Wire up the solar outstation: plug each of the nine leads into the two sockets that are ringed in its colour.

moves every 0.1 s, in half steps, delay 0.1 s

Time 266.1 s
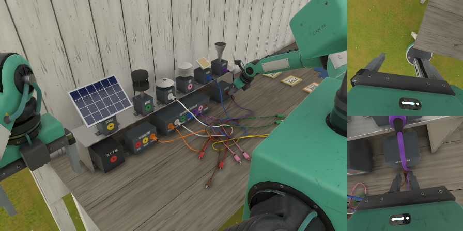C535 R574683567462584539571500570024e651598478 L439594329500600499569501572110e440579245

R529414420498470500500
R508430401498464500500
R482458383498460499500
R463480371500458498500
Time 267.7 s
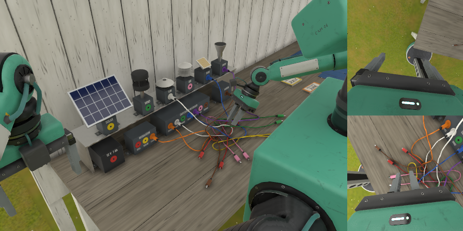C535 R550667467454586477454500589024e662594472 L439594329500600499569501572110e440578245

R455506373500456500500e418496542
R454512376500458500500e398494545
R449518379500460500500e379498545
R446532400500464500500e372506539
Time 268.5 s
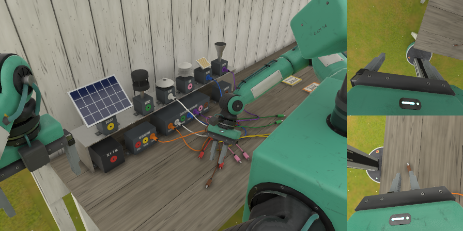C535 R528680427474587457415500553024e620599486 L438594329500600499569501572110e440578245

R487548491e457520501
R494530493500498502500e475510500
Re492506500
hold
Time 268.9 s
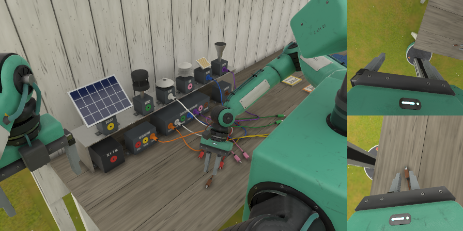C535 R525690426476587456413500549024e614602486 L439594329500600499569501572110e440578245

R502498500
hold
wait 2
R502498501
hold
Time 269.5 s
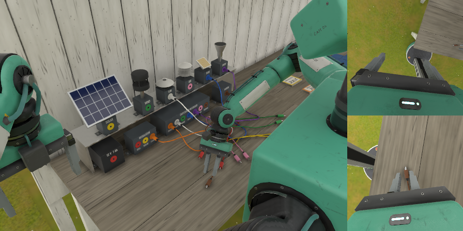C535 R525690426476587456413500549024e614602486 L439594329500600499569501572110e440578245

hold
R502500500
hold
R502502500
R500522498500506500500
R497544495500510500500
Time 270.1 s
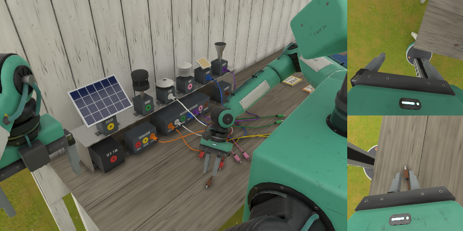C535 R525690426475586456413500549024e614603486 L439594329500600499569501572110e440578245

R497552495500508500500
R500546498
R502532500
R502520500
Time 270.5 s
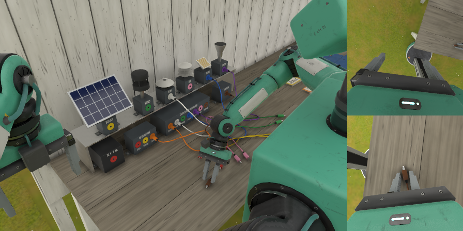C535 R524701425473586457415500553024e611609485 L438594329500600499569501572110e440578245

hold
R502502500
hold
R502502500500500500476
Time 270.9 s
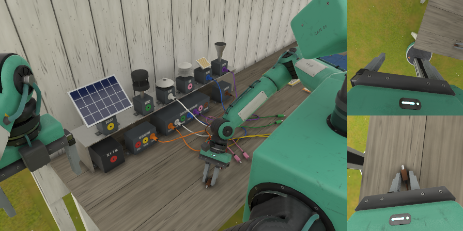C535 R524702425473586457415500553024e611609485 L439594329500600499569501572110e440578245

hold
hold
hold
hold
hold
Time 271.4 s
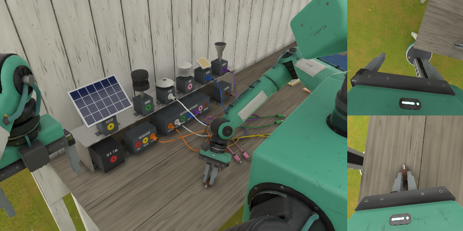C535 R524702426473586458415500553013e611609485 L439594329500600499569501572110e440578245

R504470501500502498500e505480503
R506438507500506498500e517464504
R505408519500518500500e540448504
R506398533500530500500e556448500
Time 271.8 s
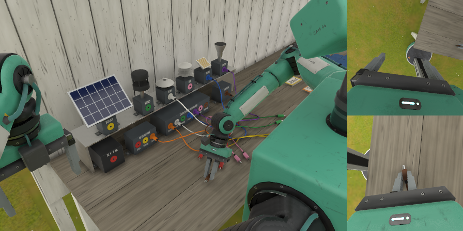C535 R524691428471587459419500559013e616603486 L438594329500600499569501572110e440578245

R510394557500540500500e580448496
R517404582500548500500e595460490
R524428610500556500500e600474481
R526454627500560500500e589484477
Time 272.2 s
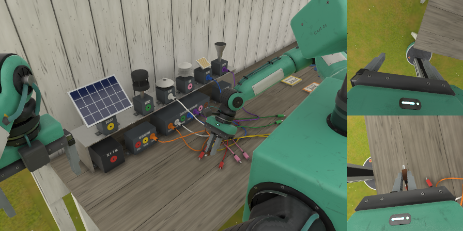C535 R527672444459587472444500583013e635594483 L439594329500600499569501572110e440578245

R528474635500562502500e578492476
R529484639500564502500e566496477
R532492641500568500500e553500480
R532498641502568500500e540502486
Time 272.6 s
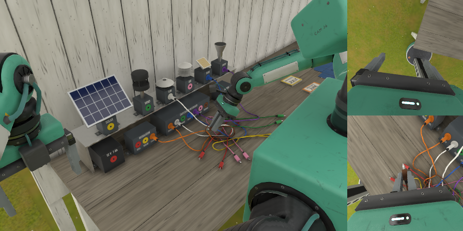C535 R533668474450586493487501599013e650593478 L439594329500600499569501572110e440578245

R534504642502566500500e524502490 Le497502505
R534508642502566501500e511502495
R536518640502564500500e500504500
R534528634502560500500e487506507
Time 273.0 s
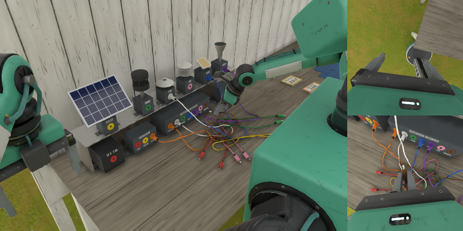C535 R541670504452586517535501594013e654593477 L439594329500600499569501572110e440579245

R533548620502556500500e474510513
R528566602502550500500
R517578574502540500500
R507578552502530500500
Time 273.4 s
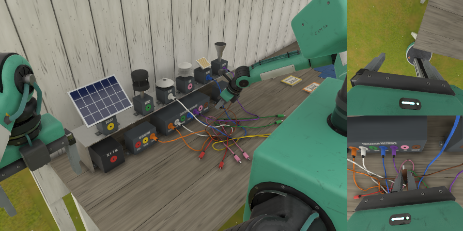C535 R546682526461586533566501575013e648596479 L439594329500600499569501572110e440579245

R497562538502520500500
R489542532502512500500
R487520520500506500500
R488506511
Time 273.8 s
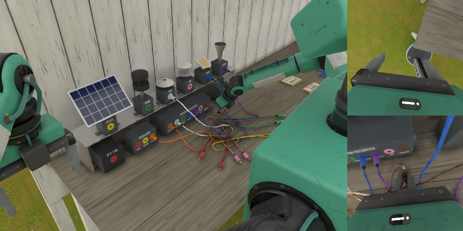C535 R545692534465586538574500567013e640600482 L439594329500600499569501572110e440579245

R493498506
R497498503
R498498500
hold
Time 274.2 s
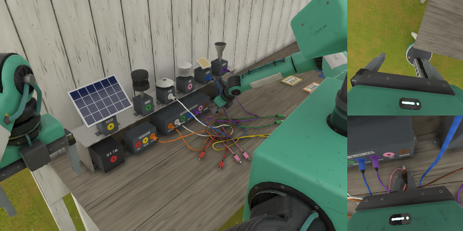C535 R544693535465586538574500567013e638601482 L439594329500600499569501572110e440579245

hold
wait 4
R501498496
hold
hold
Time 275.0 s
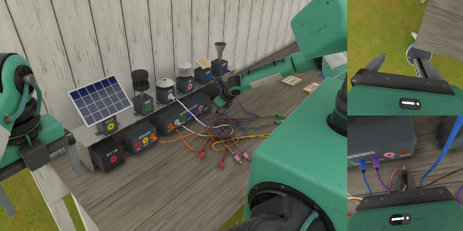C535 R544692534465586538574500567013e638601482 L439594329500600499569501572110e440579245

hold
R494492518502500501500e484496504
R488488532e475492506
R483490531502500501500
R483496523
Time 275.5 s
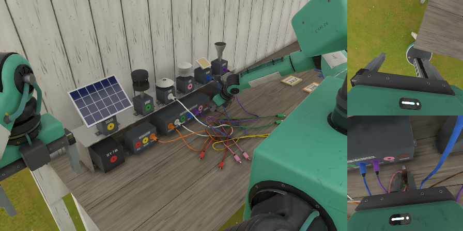C535 R542691539465585538574500568013e635600483 L439594329500600499569501572110e440578245

R487498516
R491498513
R486498512503500503500
R483498515505500505500
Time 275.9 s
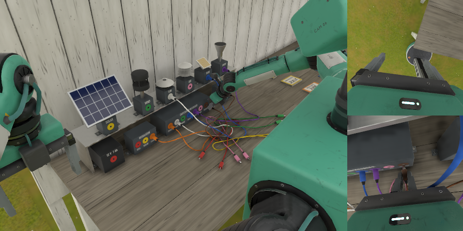C535 R539691542464585539574500567013e632600484 L439594329500600499569501572110e440578245

R485498514497500497500
R487498516489500488500
R486500516500500498500
R486504516514500513500
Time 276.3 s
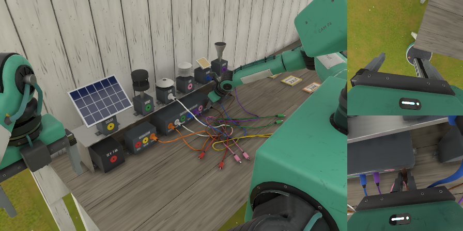C535 R538691544468588535574500567013e628600485 L439594328500600499569501572110e440578245

R487502516511500510500e496502501
R491500513498500499500e480490503
R495500505500500500500
R500500500508500506500
